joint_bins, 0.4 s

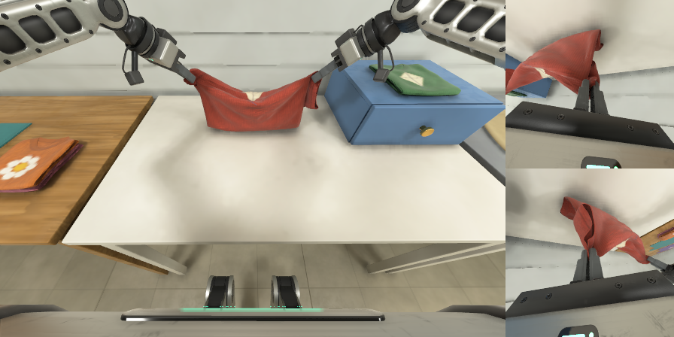R joints 98 43 -93 68 118 -59 -28, 624 -186 999, 37 56 -75, -77 63 9, 2. L joints 97 44 -90 81 94 -57 1, 621 183 1000, 51 -37 -78, 59 80 0, 5. Torso joints 348. Base. Head 0 52. Camera 116 0 1215, 62 0 -78, 0 -100 0

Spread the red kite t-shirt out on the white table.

118 152 120 175 117 135 136 1 119 151 117 175 111 134 149 10 128 128 128 128 128 128
